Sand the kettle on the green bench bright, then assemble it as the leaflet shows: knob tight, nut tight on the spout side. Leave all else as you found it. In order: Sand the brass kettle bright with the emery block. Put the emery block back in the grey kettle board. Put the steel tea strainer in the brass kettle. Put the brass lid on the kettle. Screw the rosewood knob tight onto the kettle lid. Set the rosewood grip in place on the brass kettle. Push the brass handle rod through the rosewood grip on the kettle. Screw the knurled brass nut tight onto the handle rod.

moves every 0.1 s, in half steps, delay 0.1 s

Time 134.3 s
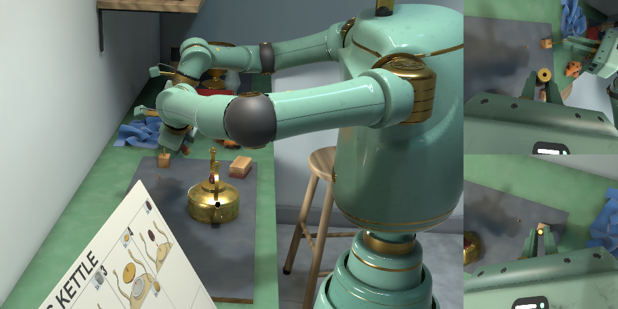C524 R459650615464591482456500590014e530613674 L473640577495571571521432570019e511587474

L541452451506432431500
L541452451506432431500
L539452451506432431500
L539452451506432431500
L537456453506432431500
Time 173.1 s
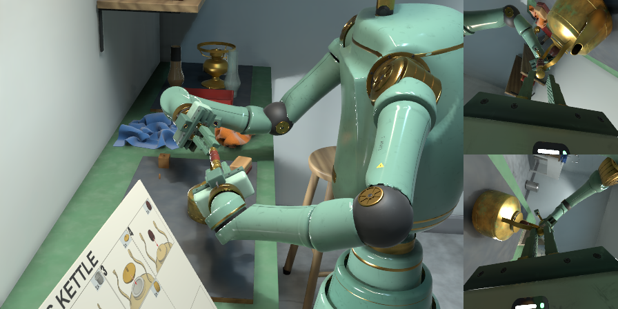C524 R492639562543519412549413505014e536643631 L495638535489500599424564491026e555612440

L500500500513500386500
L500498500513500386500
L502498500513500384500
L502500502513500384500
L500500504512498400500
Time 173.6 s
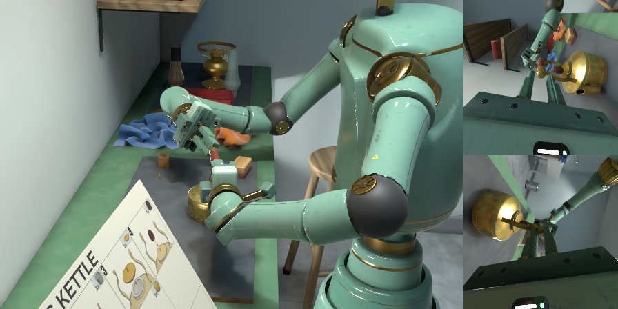C524 R492639562543519412549413505014e536643631 L495638535490500599522598502026e552608440

L499498510507498443500
L500498514
L500498514
L501500512500500500474
hold
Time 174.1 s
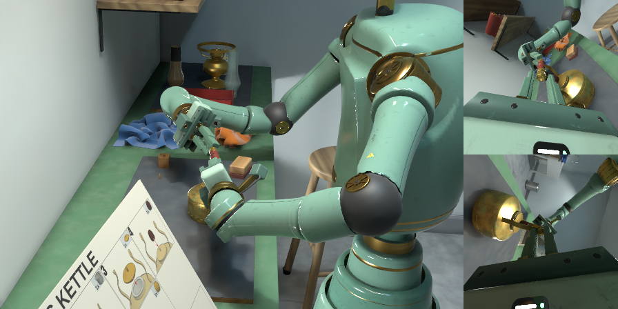C524 R492639562543519412549413505014e536643631 L495638539489500599546589505021e551608441

hold
hold
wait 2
L500498500494502549500
L500498500487502598500
L500500502487500616500
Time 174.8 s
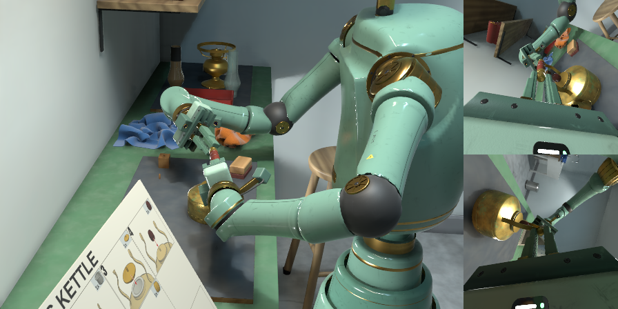C524 R492639562543519412549413505014e536643631 L494638539490500599512599501016e551610441

L502500502487500616500
L502498500485500616500
L500498500485500616500
L500498500487500616500
L500498502487500616500
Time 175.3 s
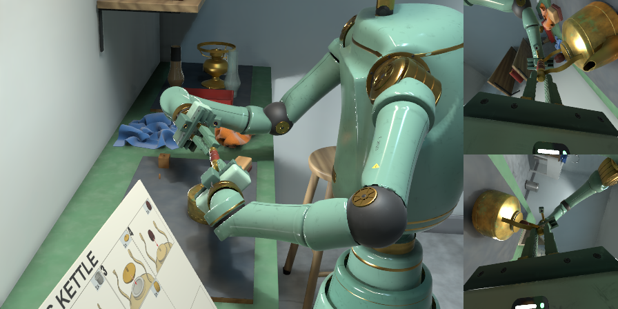C524 R492639563543519412549413505014e536643631 L495638539490500599424564492016e554613442

L502498502487500616500
L502498502487500616500
L500498502487500616500e511516505
L500498502488500618500
L502498502488500618500
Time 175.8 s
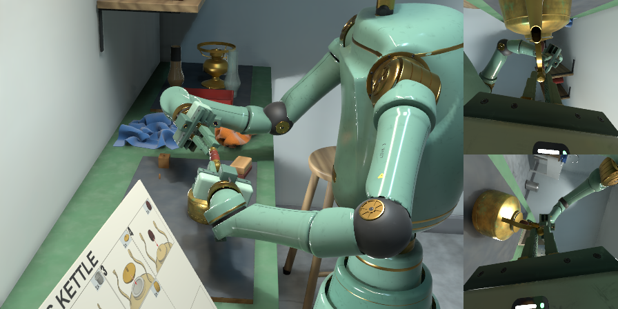C524 R492639563543519412549413505014e536643631 L494638539490500599409460491016e557619443

L502498500487498616500
L500498502487500616500
L500498502487500616500
L500498502487500616500
L502498502487500616500
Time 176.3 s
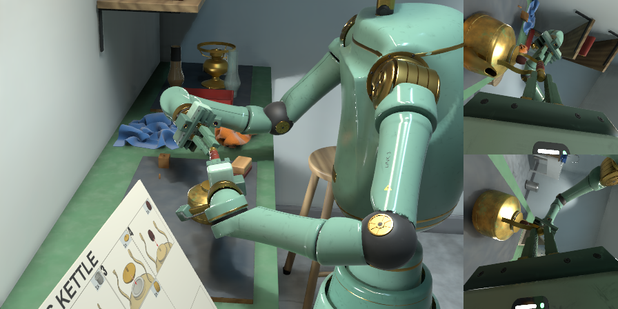C524 R492639563543519412549413505014e536643631 L495638539489500599506400501016e561627446

L502498502487500616500
L500498502487500616500
L500498502487500616500
L500498502487500616500
L500498502487500616500
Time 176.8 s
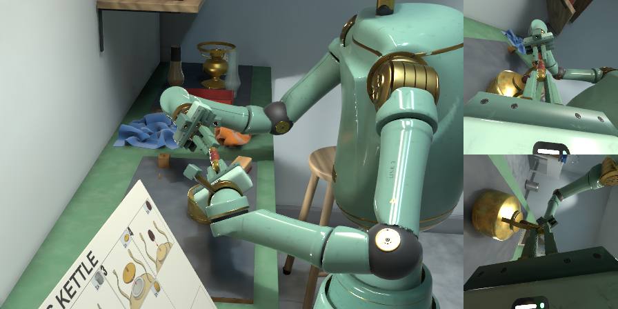C524 R492639562543519412549413505014e536643631 L495638539489501599591461510016e565635451

L500498502487500616500
L500498502487500616500
L500498502487500616500
L500498502490500618500
L500498502489500610500
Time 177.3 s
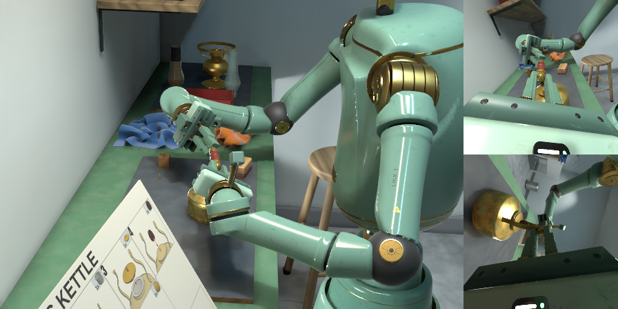C524 R492639562543519412549413505014e536643631 L495638539489501599583556508016e567640455

L500498502494498567500
L502498502499500522500
L502498502500500504500
hold
L500498502500500500515
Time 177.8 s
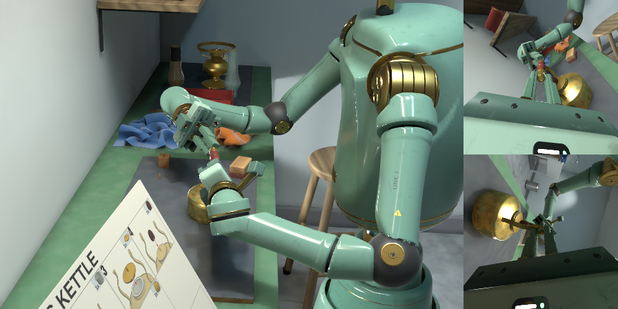C524 R492639562543519412549413505014e536643631 L495638539489500599553585506016e568643458

L500498502500500500509
hold
hold
hold
L503500492
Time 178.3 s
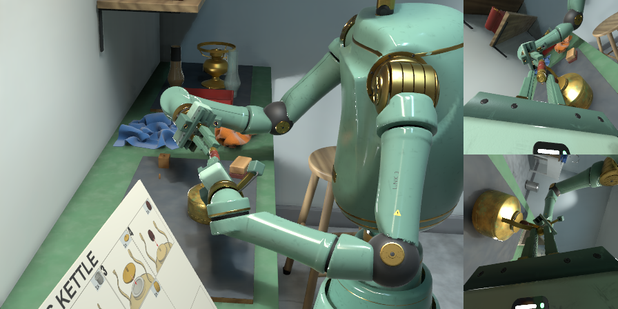C524 R492639562543519412549413505014e536643631 L494638539489500599553585506025e568643458

L502500486501500492500
L502498486506500451500
L503498488511500408500
L501500494513500390500
L502500498513500386500
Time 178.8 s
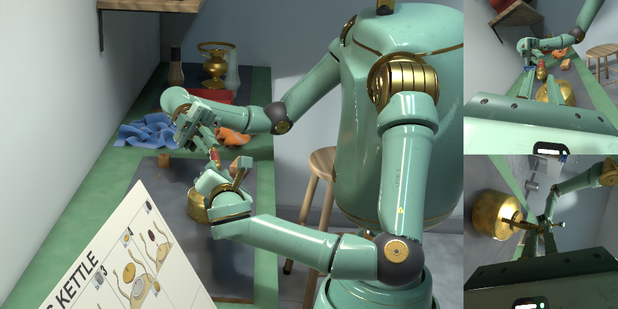C524 R492639562543519412549413505014e536643631 L495638536489500599590542510025e568639454

L500498500513500386500
L502498500513500386500
L502498500513500386500
L500498500513500384500e485468478
L500500500513500384500
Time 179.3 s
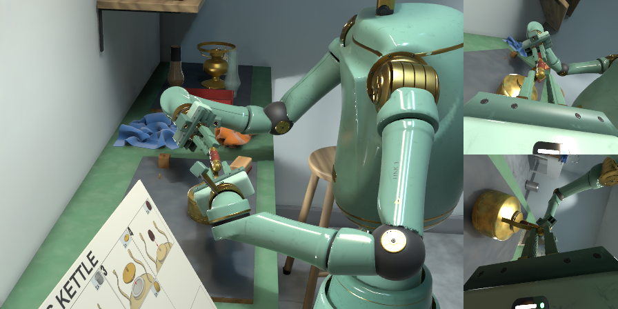C524 R492639562543519412549413505014e536643631 L495638536489500599578438509025e565632449

L502500500515500386500
L502500500515500386500
L500500500513500384500
L500498500511500384500
L502498500513500384500
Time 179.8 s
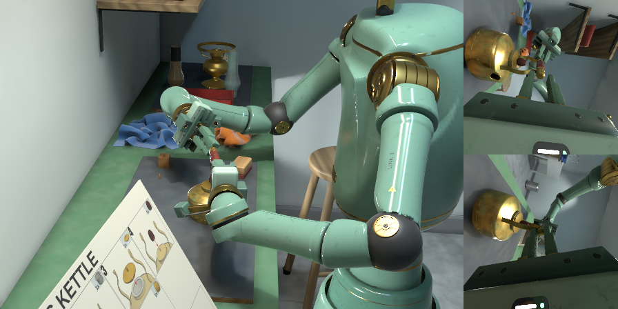C524 R492639562543519412549413505014e536643631 L495638536489500599481402498025e562624444

L502498500513500386500
L500500500513500386500
L500500500513500386500
L502500500513500384500
L502498502513500384500
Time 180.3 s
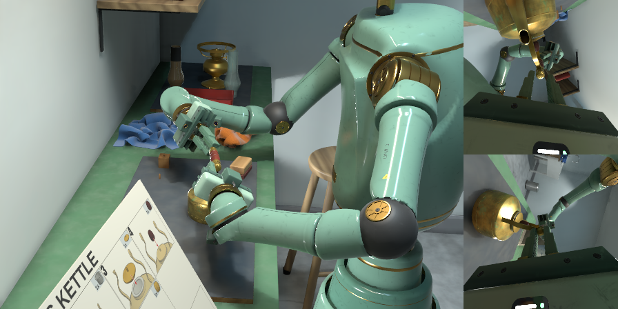C524 R492639562543519412549413505014e536643631 L495638536489500599405472489025e558617442

L502498500513500386500
L502498500513500386500
L500500500513500386500
L500500502513500386500
L502500500513500386500
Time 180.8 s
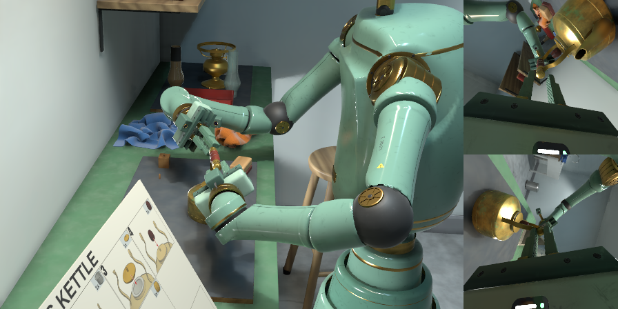C524 R492639562543519412549413505014e536643631 L495638536489500599424565491025e556613441

L502498500513500384500
L502498500513500384500
L500498502513500386500
L500500502514500394500
L501500508508500433500
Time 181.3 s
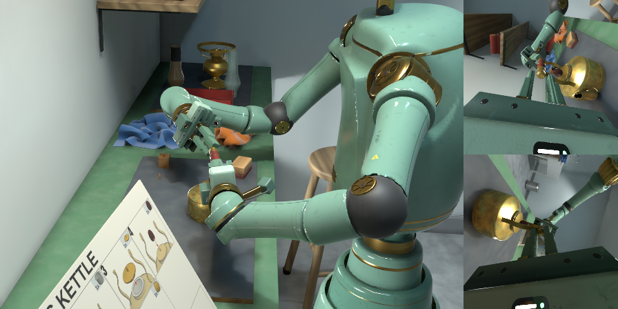C524 R492639562543519412549413505014e536643631 L495638536489500599531595503025e552608440

L500498514503500475500
L500498516
L499500512500500500474
L501500506
hold
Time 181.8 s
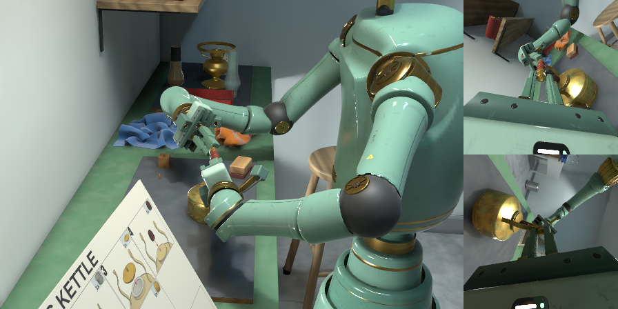C524 R492639562543519412549413505014e536643631 L494638539489500599541591505017e551609441

L502498502
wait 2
L500498502494500549500
L500498502489500598500
L502500502487500616500
L502500502485500616500
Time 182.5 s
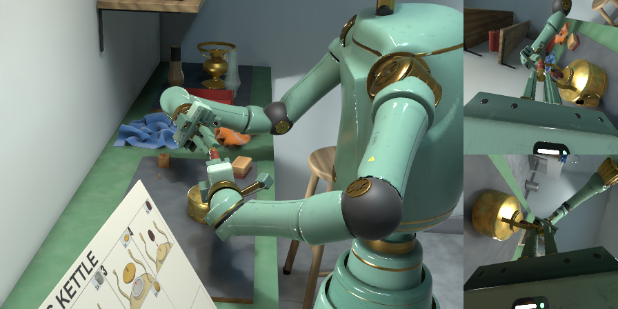C524 R492639562543519412549413505014e536643631 L494638539489500599496600500017e552611441

L500498502485500616500
L500498502485500616500
L500500502486500618500
L500500502488500618500
L500498502487500616500
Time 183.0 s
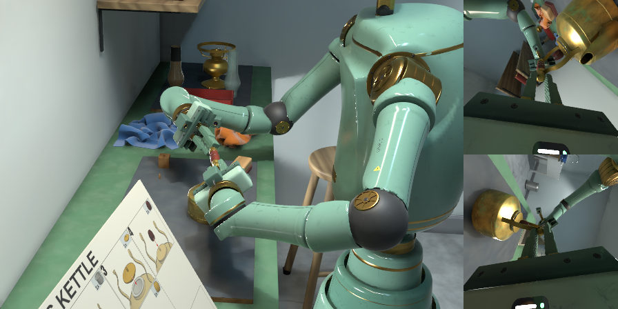C524 R492639562543519412549413505014e536643631 L495638539489500599409540490017e555617443

L500498502487500616500
L500498502487498616500
L500500502487498616500
L500498502487500616500
L500498502487500616500
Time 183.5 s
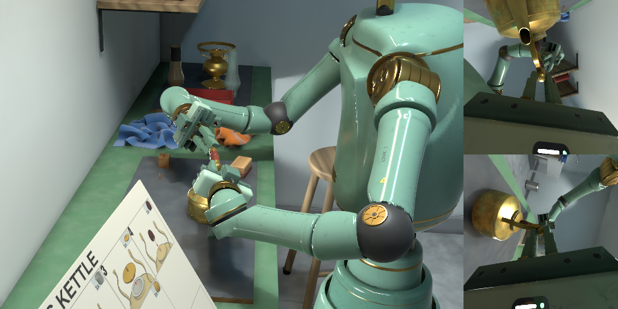C524 R492639562543519412549413505014e536643631 L495638539490500599423436492017e559623445

L500498502487498616500
L500498502487498616500
L500498502487500616500
L500498502487500616500
L502498502487500616500
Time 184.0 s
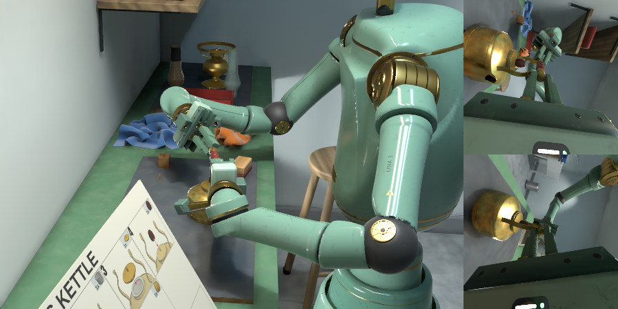C524 R492639563543519412549413505014e536643631 L494638539489500599511401502017e562629448

L502498502487500616500
L500498502488500618500
L500498502487500616500e508522515
L500498502487500616500
L500498502487500616500
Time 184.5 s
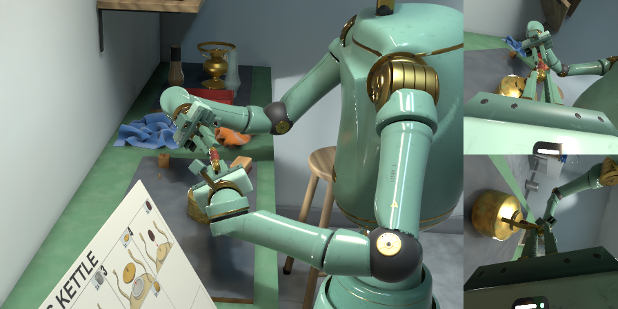C524 R492639563543519412549413505014e536643631 L495638539489500599597476510017e566637453

L500498502488500618500
L502498502488500618500
L502498502487500616500
L500498504488500608500
L500498502494500567500
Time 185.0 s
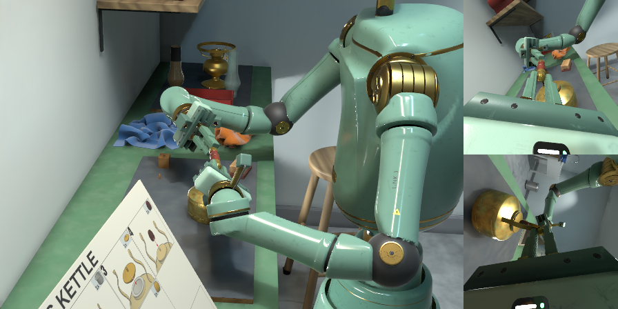C524 R492639563543519412549413505014e536643631 L495638539489500599565576507017e568643458

L500498502499500524500
hold
hold
L502498502500500500515
L502498502500500500509
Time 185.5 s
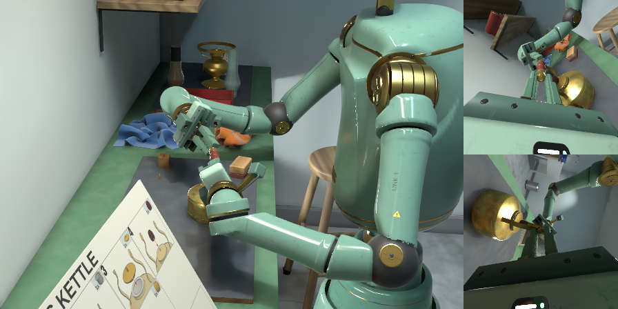C524 R492639563543519412549413505014e536643631 L494638539490500599548588505017e568644459

hold
L500500502
L500500500
L501498492
L502498486501500492500
